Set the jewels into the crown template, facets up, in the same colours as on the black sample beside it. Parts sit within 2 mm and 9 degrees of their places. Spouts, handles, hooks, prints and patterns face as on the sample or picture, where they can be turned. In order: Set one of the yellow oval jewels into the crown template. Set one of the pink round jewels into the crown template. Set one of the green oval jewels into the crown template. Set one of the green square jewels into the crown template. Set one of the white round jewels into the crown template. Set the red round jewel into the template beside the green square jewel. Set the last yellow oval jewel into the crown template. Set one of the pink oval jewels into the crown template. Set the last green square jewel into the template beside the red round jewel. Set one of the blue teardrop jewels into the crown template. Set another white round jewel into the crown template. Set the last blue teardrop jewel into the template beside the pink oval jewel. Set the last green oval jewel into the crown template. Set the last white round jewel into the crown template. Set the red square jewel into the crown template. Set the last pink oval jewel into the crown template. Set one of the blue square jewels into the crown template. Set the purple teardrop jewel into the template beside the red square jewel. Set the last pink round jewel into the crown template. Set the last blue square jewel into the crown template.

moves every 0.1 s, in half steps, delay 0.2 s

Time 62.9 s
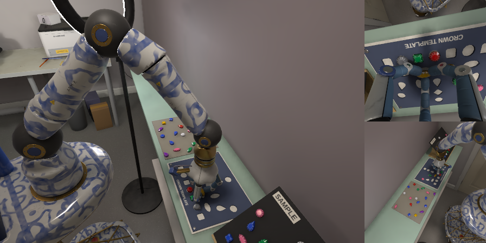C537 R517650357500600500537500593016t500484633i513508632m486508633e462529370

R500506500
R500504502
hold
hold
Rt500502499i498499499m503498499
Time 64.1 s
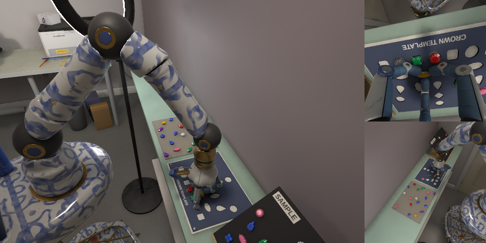C537 R517651358500600500537500593020t500482632i515508632m484509631e462530370

R500496500i502501501
R500484500t500498501
R497476508500506500500t500499501m500500501
R493476519500518500500t500501500
R486482536500532500500t500501500
R479486551498544500500e474490544
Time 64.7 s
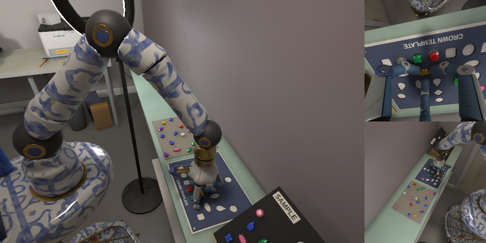C537 R517647359500600500542500591024t500480633i517509632m483510633e460528372

R475488565498554500500e468492553
R473490573500562500500e467494553
R471492574500566500500
R471494576500566500500
R471498576500566500500
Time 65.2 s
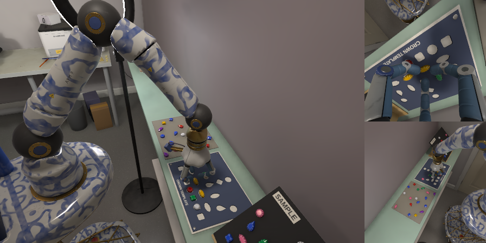C537 R511645374500600500577500564023t500481633i517509632m483510633e451526384

R471500576500568500500
R471502576500568500500
R469504574500566500500
R472504570500562500500
R475504565500558500500
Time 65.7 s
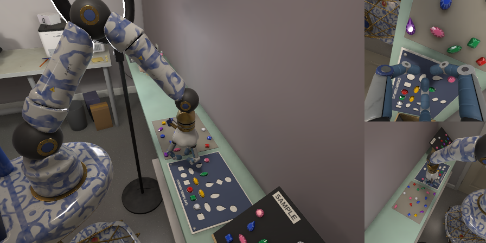C537 R503644394500600500600500507023t500481633i517509632m483510633e442527397

R481506553502546500500
R485506538502532498500
R490504521500520500500
R497502508
hold
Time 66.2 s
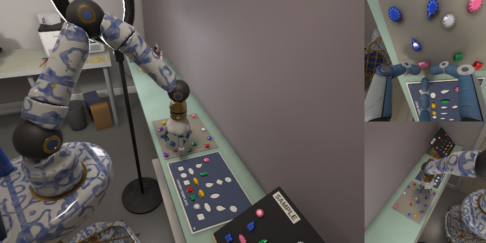C537 R497646409500600500594500465023t500481633i517509632m483510633e436529405

hold
hold
R500510500
R500520500
R498522500
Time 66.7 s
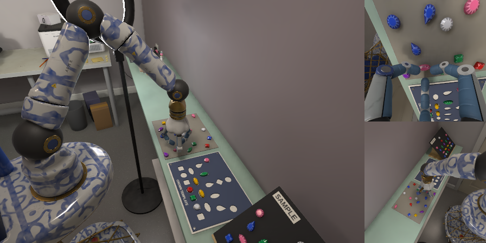C537 R497646409500600500593500464023t500481633i517509632m483510633e437530406

R498520500
R500514498e505510509
R502510500
hold
hold
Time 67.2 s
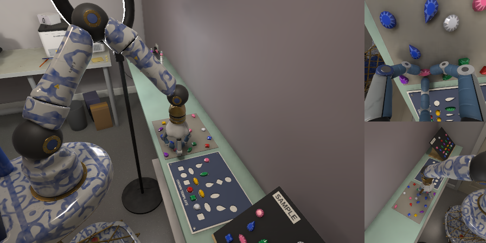C537 R497651409500600500593500464023t500481633i517509632m483510633e439532408

hold
Rt500505500i496498500m505498500
hold
Rt500505500i496498500m505497500
Rt500499500m500499500
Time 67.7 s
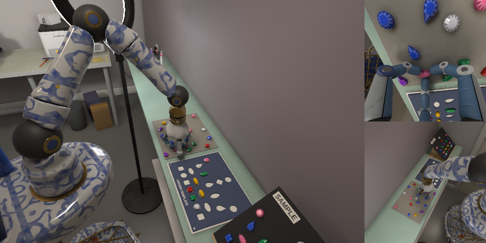C537 R497652409500600500593500464017t500484633i515508633m486509633e439532408

Rt500501498i497499498m503498497
Rt500503497i495498496m505497496
Ri496498497
hold
R500494500
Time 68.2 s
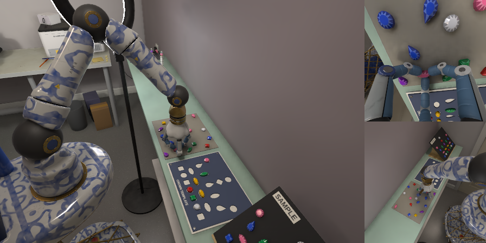C537 R497652409500600500593500464015t500484632i513507632m486508633e439532408

R498484500
R502476490500494500500
R510474475500484500500
R518476454500468500500
R525480437500454500500
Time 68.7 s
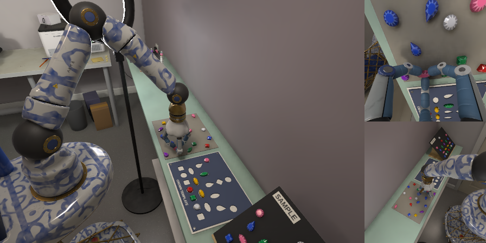C537 R498647407500600500595500469015t500484632i513507632m486508633e438530405

R530486422500442500500
R533490412500436500500
R534494406500432502500
R534496406500432502500
R536498407500432500500
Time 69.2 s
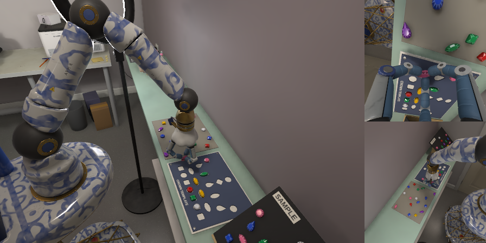C537 R507644383500600500596500527015t500484632i513507632m486508633e446526391

R536498407500430500500e537504448
R536500407500430500500e537508448
R536502407500430500500e538510444
R534502410500434500500
R530502420500442500500
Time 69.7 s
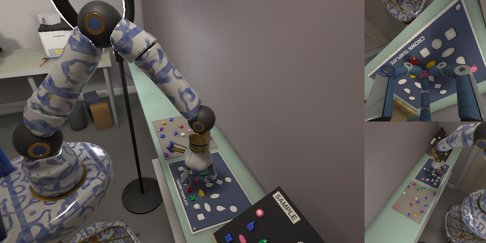C537 R516644361500600500566500575015t500484632i513507632m486508633e457527376

R523502437500452500500
R518502454500466500500
R511502473500480500500
R504502489498492498500i497500498m505496496
hold
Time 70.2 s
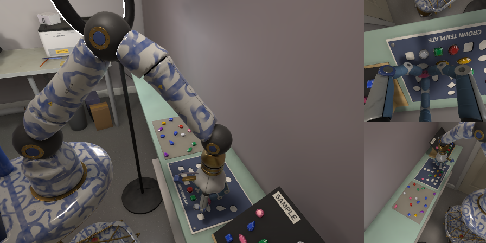C537 R521644346499600500533500594015t500484632i513507632m486508633e463529365

hold
R500498500500500500500t500502499i499500500m504497497
R500504502
R498516502500502500500
R498524500500504500500
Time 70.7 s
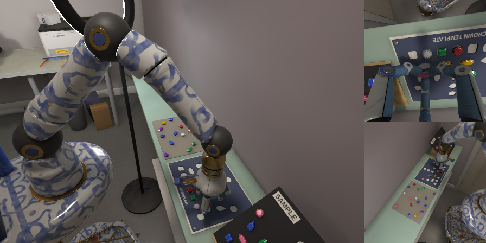C537 R521645346500600500532500595016t500484633i513507632m486508633e462529365

R498524500
R500520500500502500500
R500514500
R500510500
R500506500
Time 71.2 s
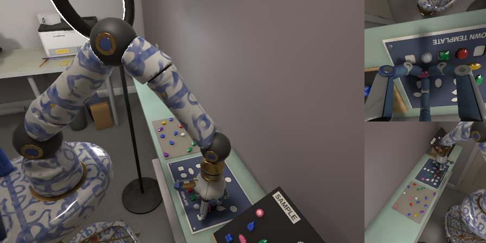C537 R521650346500600500534500594016t500484633i514507632m486508633e465532365

R500504500
hold
Ri498500499
Rt500503498i497499498m505496497
hold
Rt500502499i498500499m503498498
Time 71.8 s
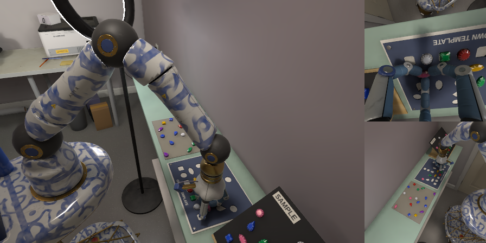C537 R521651346500600500534500594016t500484632i514507632m486508632e466532365

Rt500500501i500500501m501500500
Rt500499500i501501500m499501500
Rt500498500i502501500m498501500
Rt500497500i503502500m497501500
hold
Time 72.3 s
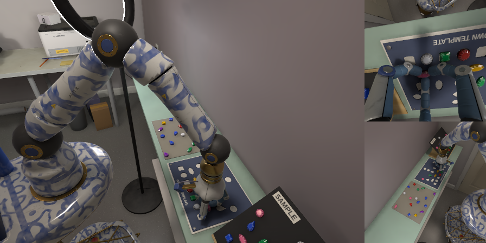C537 R521651346500600500534500594017t500484632i514508632m485508632e466532365

Rt500497501m498501501
Ri502501501m498501501
R500496500
R500484500t500498501m498502501
R498476510500496500500t500499500m500501500
R497476528500488500500t500501500m501500500
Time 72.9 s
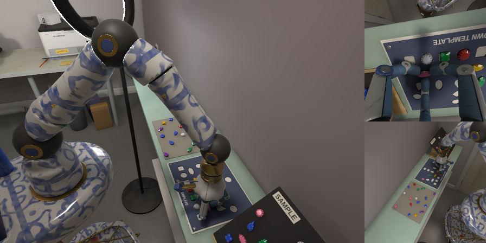C537 R521650346500600500534500594023t500480633i517509632m483510632e465532365

R495482550500476500500t500501500
R494486572500464500500
R493488590502456500500
R491490600500452502500
R490494604500448502500
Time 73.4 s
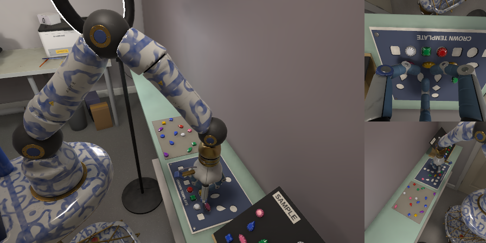C537 R520645361500600500510500600023t500481633i517509633m483510632e460528370

R492496606502448500500e487500538
R492498606502448500500
R490500606500448500500
R490502604500448500500
R490502606502448500500
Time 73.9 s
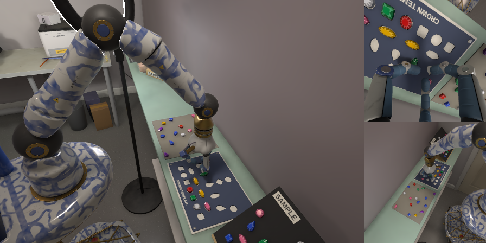C537 R517644391500600499458501591023t500481633i517509633m483510632e457528380

R491504602502452500500
R493504590502456500500
R494506572500464500500
R497508552500476500500
R497506530502486500500
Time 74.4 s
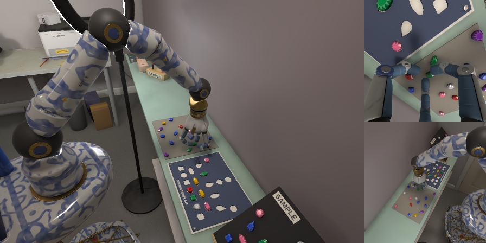C537 R515645413500600499428500569023t500481633i517509633m483510632e457532388

R500502512
hold
hold
hold
R500508498
R500518498
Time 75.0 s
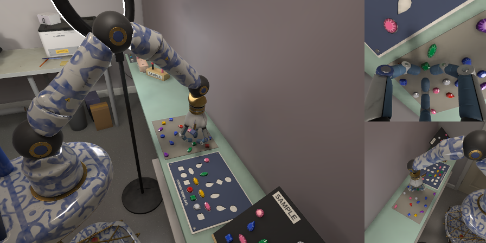C537 R514646418500600500424500565023t500481633i517509633m483510632e458533389

R500524500
R498522500
R498514500
R500508500
R500504500
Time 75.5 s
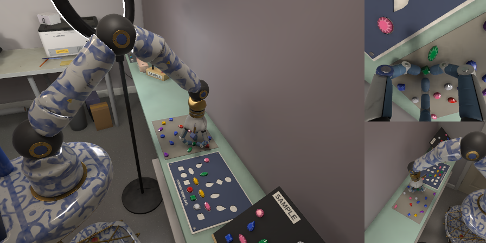C537 R514651417500600500424499565023t500481633i517509633m483510632e460535390

hold
hold
Rt500503500i497499500m502499500
Rt500505500i496498500m504497500
Ri496498500
Rt500499500i498499500m501499500
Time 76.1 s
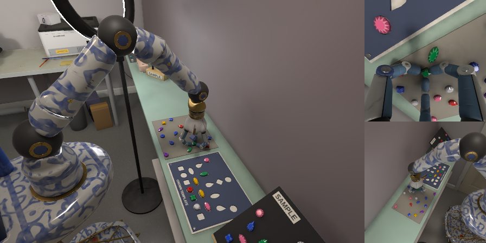C537 R514652418500600500424500565020t500482633i516509633m484509632e460535390

Rt500501498i497499498m502499498
Rt500503497i495497496m504498496
Ri496498497m504498497
Rt500503499
R500500500
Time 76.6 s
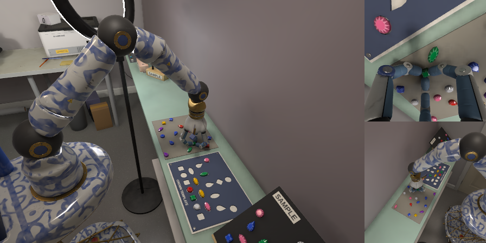C537 R514651417500600500424500565016t500484632i513508632m486508631e460535390

R500492500m503497499
R501482496
R497474481
R494472462
R490478439
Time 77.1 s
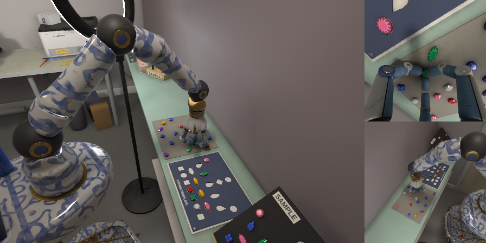C537 R514649417500600500424500565015t500484632i513508632m486508632e458533388

R486484418500502500500
R482488406
R481490397
R481494395i498497498m504498497e485476459
R483498398498502502500
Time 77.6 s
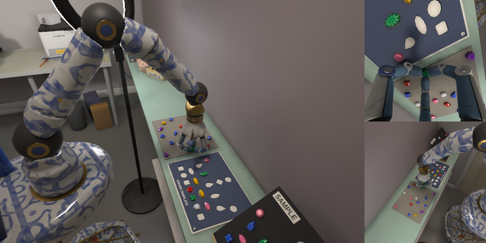C537 R511644397500600501424500565015t500484632i513508632m486508632e454525377

R484500406
R486502418500502500500
R488502439
R493504458
R497504479
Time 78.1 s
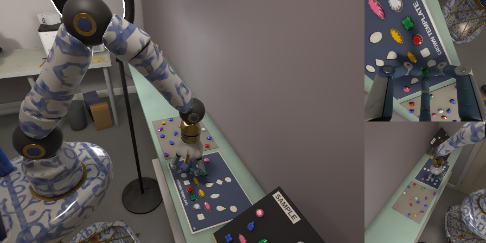C537 R507644373500600501425500566015t500484632i514507632m487508632e452521367

hold
hold
hold
R500508500
R498518502500502500500
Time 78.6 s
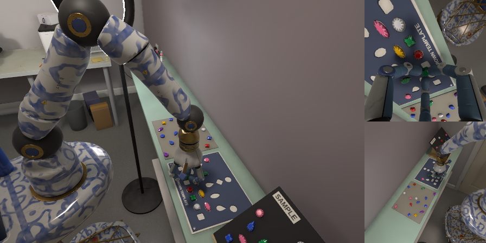C537 R506645369500600500425500566015t500484632i514507632m487508632e452521366

R498522502
R500520500500502500500t500503498i497498499m503497498
R500516500
R500512500
R500508500
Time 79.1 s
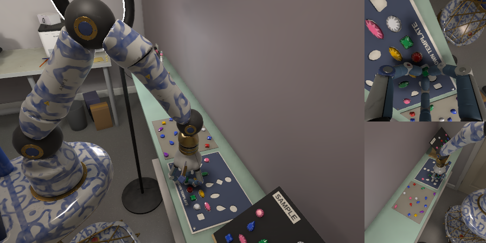C537 R506650369500600500426500568015t500484632i514507632m487508632e455524366

R500504500
hold
hold
Rm502498498
Rt500501500i499500500m501499500
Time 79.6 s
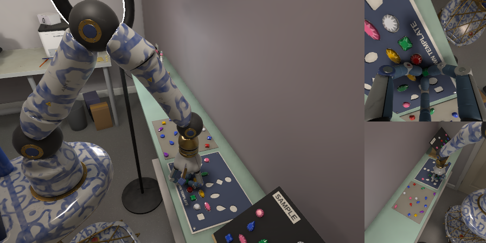C537 R506651369500600500426500568016t500483632i514507632m486507632e456524366

Rt500499500i501500500m500501500
Rt500498500i501501500m499501500
R500502500t500497500i502501500m498502500
Ri503502500m497502500
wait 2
R500498500t500499500
R500488500
R500478502
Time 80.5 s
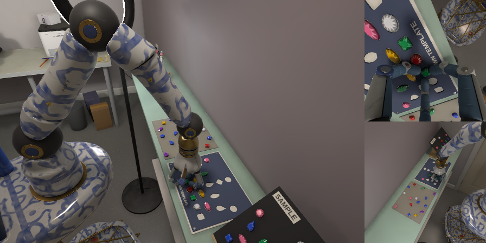C537 R506651369500600500426500568022t500481632i517509632m483509632e456524366

R495476517500502500500i500501500
R489480539
R481484564500504500500
R476486583500508500500
R472490595500510500500
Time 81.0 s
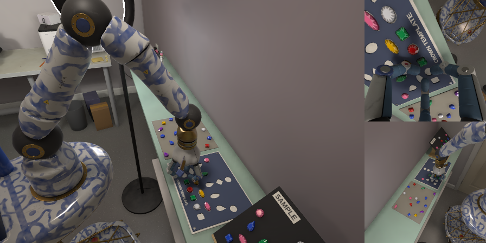C537 R504646376500600500427500569023t500480632i517510632m483509632e451521369

R468494602500508500500
R468498606500508500500
R468502606500508500500
R471504597500508500500
R476504583502508500500e488510545
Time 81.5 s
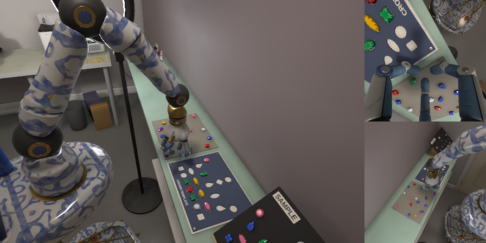C537 R495644403500600499433501575023t500480632i517510633m483509632e446521382

R481508562502506500500
R487508540
R493506519
hold
hold
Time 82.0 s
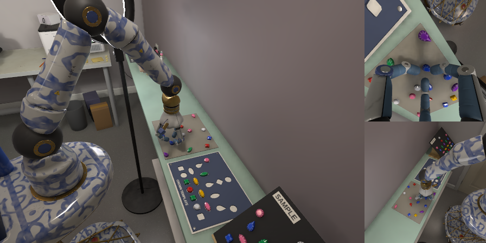C537 R491646418500600500437500577023t500480632i517510633m483509632e444523390

hold
hold
R502508500500502500500
R502518500
R500522500
R500520500
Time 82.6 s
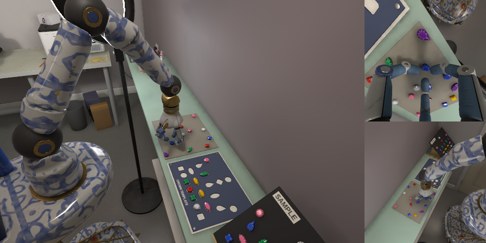C537 R491647418500600500437500578023t500480632i517510633m483509632e445524390

R500514500
R500508500
R500504500
hold
hold
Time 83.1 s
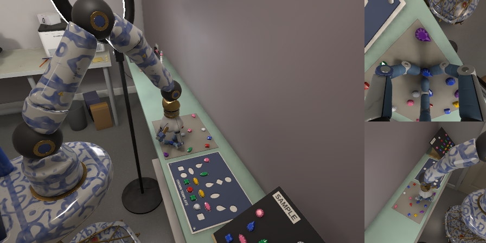C537 R491651418500600500437500578023t500480632i517510633m483509632e447526392

hold
Rt500505500i496498500m504498500
hold
Ri496498500
Rt500504500i496498500m504498500
Rt500501501i499500500m502499501
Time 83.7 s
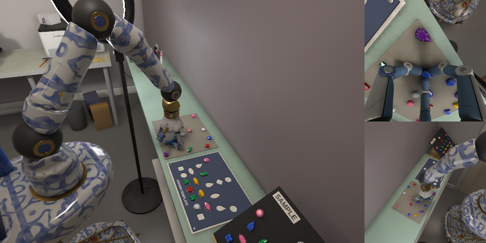C537 R491652418500600500437500578015t500485632i514508633m486508632e447526392

Rt500500499i497499498m502499498
Rt500502497i495497496m504498496
Rt500501498i496498497m503498497
Ri498498499m502499499
Rt500501500
R500496500i498499499
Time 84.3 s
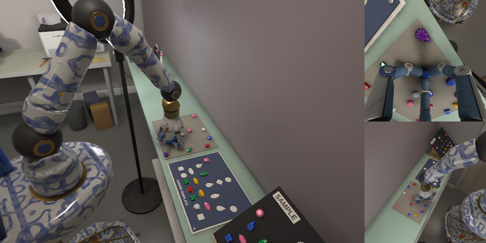C537 R491651418500600500437500578013t500485631i513507632m487507632e447526392

R500486500i497499498m503499498
R503476494500506500500t500502499m504498498
R510474488500518500500i497498498
R518478479500532500500
R527482470500546500500m503498498
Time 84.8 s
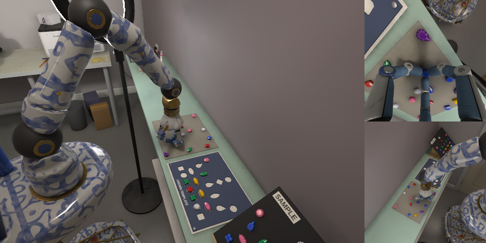C537 R492647417500600500442500581013t500485632i512507632m488507632e445524390

R533486461500556500500
R536490457500562500500t500503498
R536492455498566500500i496498498m503497498
R538494454498568500500
R540498454500568500500
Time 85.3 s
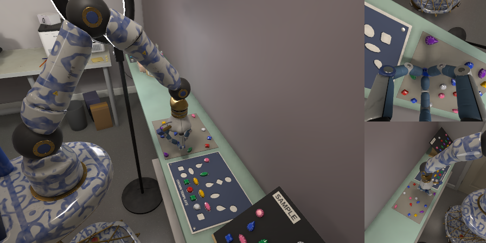C537 R500644407500600500489500599013t500485632i512507632m488507632e446524388

R538500454500566500500
R538500454498566500500
R538500456498566498500e517516509
R538502458500564498500e517518509
R533502461500558498500
